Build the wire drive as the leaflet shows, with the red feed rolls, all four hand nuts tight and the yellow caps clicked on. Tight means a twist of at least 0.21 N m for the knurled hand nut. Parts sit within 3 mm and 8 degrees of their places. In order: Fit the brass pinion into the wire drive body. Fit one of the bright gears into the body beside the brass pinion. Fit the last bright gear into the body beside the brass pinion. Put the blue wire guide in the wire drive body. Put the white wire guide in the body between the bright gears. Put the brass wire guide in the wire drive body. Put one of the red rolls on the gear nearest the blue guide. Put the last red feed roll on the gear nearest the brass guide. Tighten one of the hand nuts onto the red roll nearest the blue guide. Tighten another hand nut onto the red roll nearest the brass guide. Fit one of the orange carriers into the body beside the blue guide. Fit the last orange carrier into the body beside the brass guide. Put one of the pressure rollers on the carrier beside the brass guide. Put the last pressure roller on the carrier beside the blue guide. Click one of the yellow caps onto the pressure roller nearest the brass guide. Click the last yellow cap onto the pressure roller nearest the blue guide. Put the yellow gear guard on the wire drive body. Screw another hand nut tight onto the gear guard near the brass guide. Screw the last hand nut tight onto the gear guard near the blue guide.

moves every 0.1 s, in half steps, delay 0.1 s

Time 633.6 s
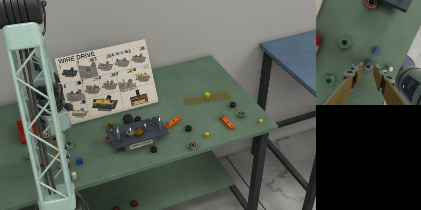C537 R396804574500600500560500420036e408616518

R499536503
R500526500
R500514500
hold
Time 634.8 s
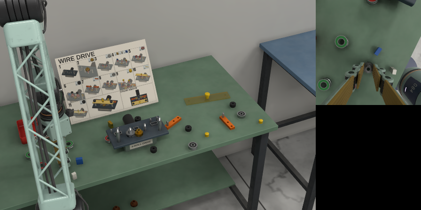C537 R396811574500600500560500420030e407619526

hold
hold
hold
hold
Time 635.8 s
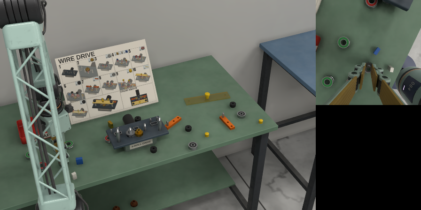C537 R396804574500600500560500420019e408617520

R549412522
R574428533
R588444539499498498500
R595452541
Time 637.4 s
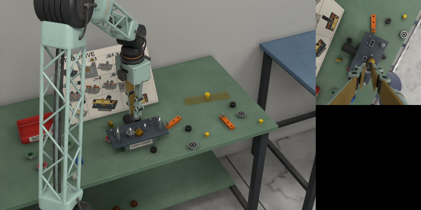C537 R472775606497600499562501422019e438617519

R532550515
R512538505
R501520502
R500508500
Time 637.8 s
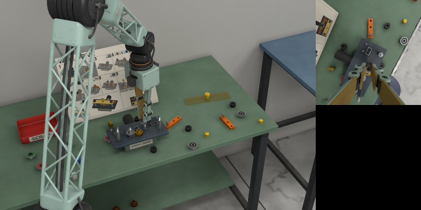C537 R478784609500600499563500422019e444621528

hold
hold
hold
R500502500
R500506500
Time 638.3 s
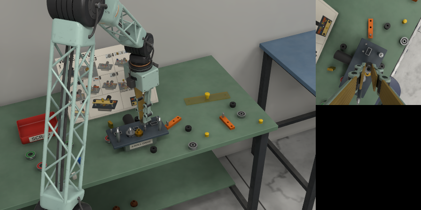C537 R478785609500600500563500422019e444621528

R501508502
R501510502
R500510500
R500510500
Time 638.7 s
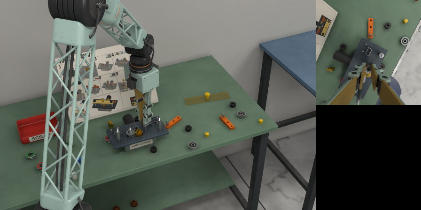C537 R478786609500600500563500422019e445622529

R500510500
R500512500
R499512498
R499510498
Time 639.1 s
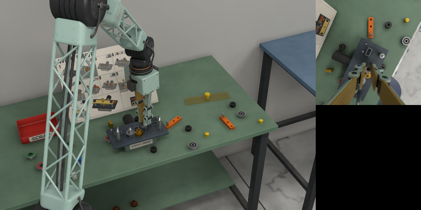C537 R478789609500600500563500422019e445623531

R500500500
hold
hold
hold
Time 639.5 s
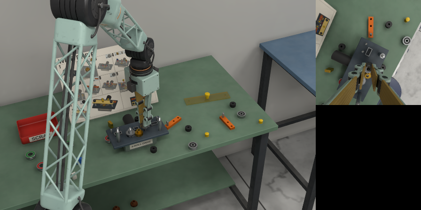C537 R478789609500600500563500422019e445623531

hold
R500498500
hold
R500504500
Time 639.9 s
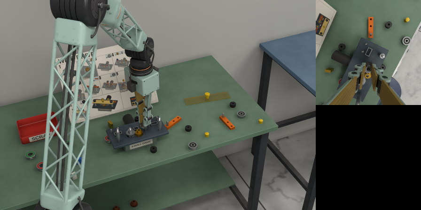C537 R478789609500600500563500422019e445623531

R498510501
R500512500
R500510500
R500510500
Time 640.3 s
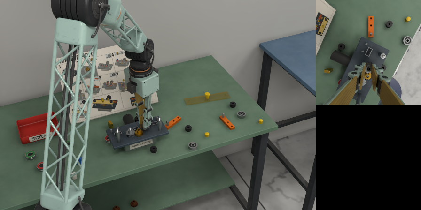C537 R478791609500600500563500422019e446623532

R500510500
R500510500
R500510500
R500510500
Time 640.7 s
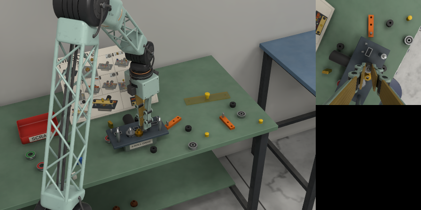C537 R478794609500600500563500422019e446624534

R500510500
R500510500
hold
R500500500
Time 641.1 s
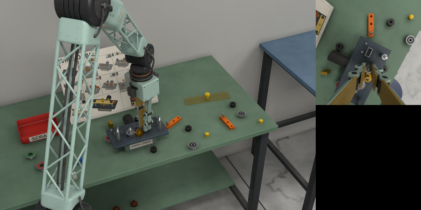C537 R478796609500600500563500422019e447625535

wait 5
R500500500500500500514
R500500500500500500507
hold
hold
hold
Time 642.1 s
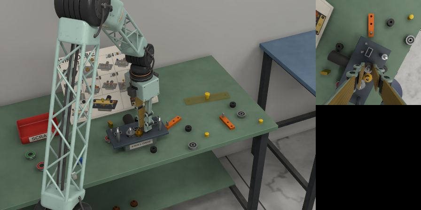C537 R478796609500600500563500422026e447625535

hold
R497480499500502500500
R490458495501504502500
R470436485499510503500
R448432477496516506500
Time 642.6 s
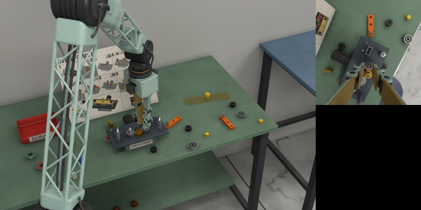C537 R476790608499600500561500421026e445623532

R428442466496518506500
R418456459496516506505
R408472456496516508500
R406482455494518508500
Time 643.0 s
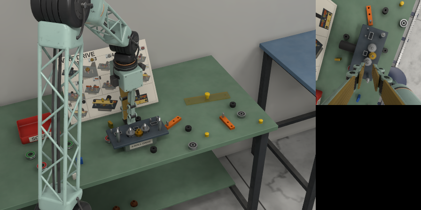C537 R460778601497600499551500414030e436617519

R403492454495518510497
R403500454495518510500
R405510453495518512500
R404518456495518512500
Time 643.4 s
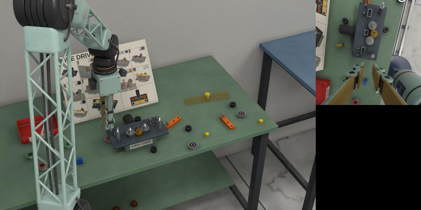C537 R440777591493600497538500408028e428613509

R407530454495518512500
R412542457495518512500
R423558464497518511500
R436570470497516511500
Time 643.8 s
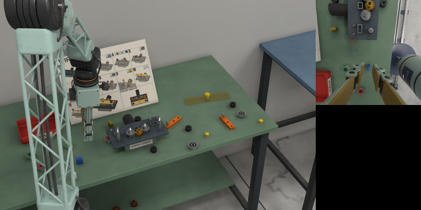C537 R421784582488599497525500403028e423612506

R462576481499512509500
R487572492501508508500
R497556497
R500538500
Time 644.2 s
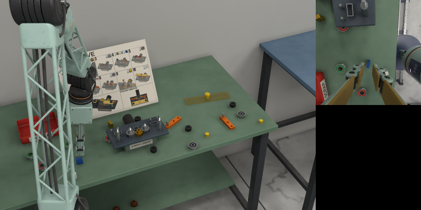C537 R414800579484599497518500402028e423615517

R500518500
R502506499500500500500
hold
hold
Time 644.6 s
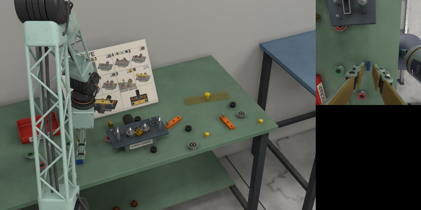C537 R414803579483598497518500402028e424617523

R498514501500500500494
R498526501
R500528500
R499520498
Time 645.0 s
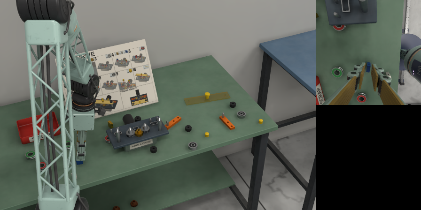C537 R414807579483598497518500402022e424619526

R500510500
hold
hold
hold
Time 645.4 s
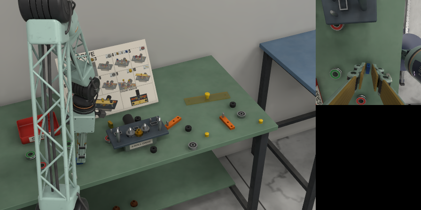C537 R414809579483598497518500402022e424620529

R500500500500500500478
hold
hold
hold
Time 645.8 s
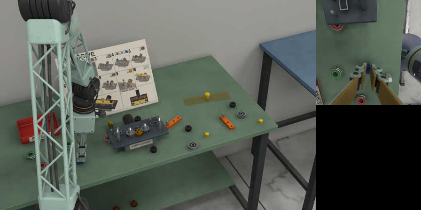C537 R414809579483598497518500402012e424620529

hold
hold
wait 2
R500478500
R501454502
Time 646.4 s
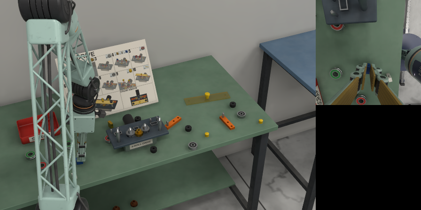C537 R414808579483598497518500402011e424620529

R510426505500498500500
R522416516500496500500
R548424531498492501500
R571448551498490501500
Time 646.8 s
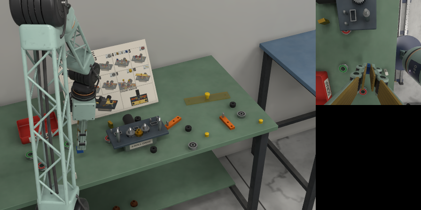C537 R417792581483599498520502402011e424615514

R587468560496488499500
R589480562497488499500
R592490563501488496500
R590498563501488496500
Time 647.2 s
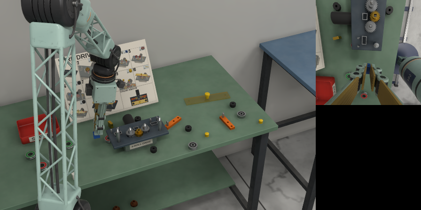C537 R435785593481598495529500404011e431616518

R581508556501490496500
R567518545501492496500
R543526528503494495500
R519528513
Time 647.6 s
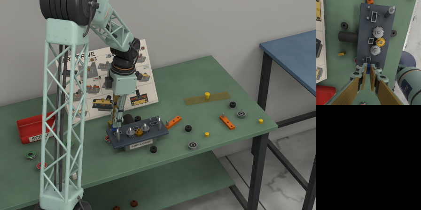C537 R451787604482598493535500406011e439621529

R505520503
hold
hold
hold
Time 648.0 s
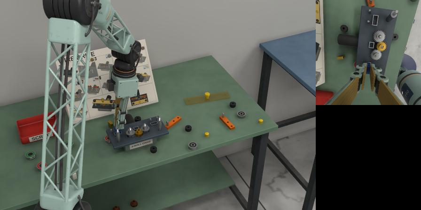C537 R452790605484599494536500407011e440622532

hold
R501502502
R501506502
R500508500
R500510500
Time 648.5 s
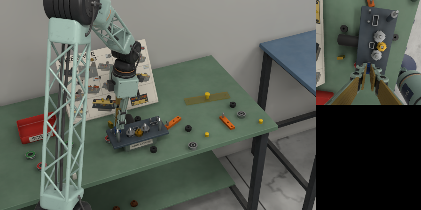C537 R452791605484599494536500407011e440623533

R500512500
R500512500
R500514500
hold
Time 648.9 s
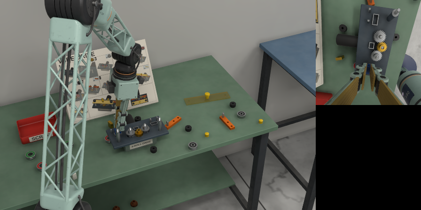C537 R452793605484598493536500407011e441623534

hold
hold
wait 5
R500500500500500500514
R500500500500500500507
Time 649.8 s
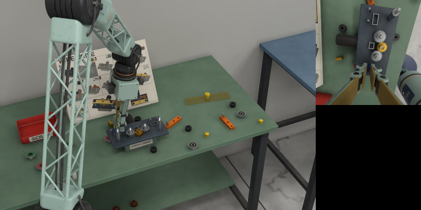C537 R452794605484598494536500407011e441623534

hold
hold
hold
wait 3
R500480500
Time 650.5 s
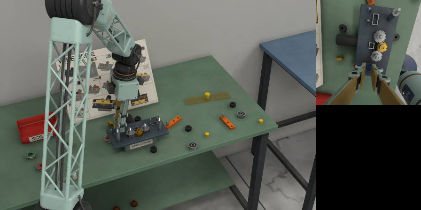C537 R452794605484598494536500407018e441623534

R498456501
R491430492
R481422481499496503505
R460444454497492505500
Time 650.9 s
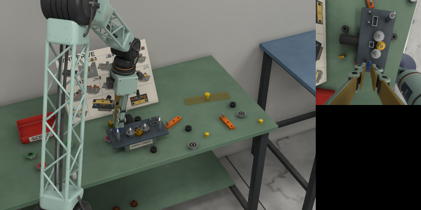C537 R452785605484599494536500407018e439620528

R441478433497490505500
R429506422496490506500
R428516420496490506503
R431526423496490508500
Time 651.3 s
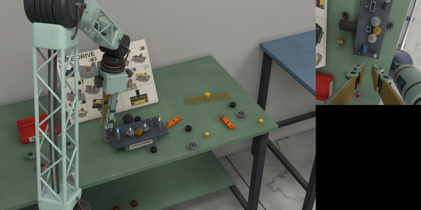C537 R440778592482598492542500409023e432615515

R430530422494490508500
R432536425494490508500
R434542427494490508500
R436546426496490508500
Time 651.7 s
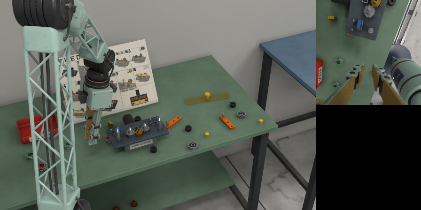C537 R426785576480597489548500412026e427613509

R440552431496490508505
R451554445496490508500
R464554459496492508500
R480544477
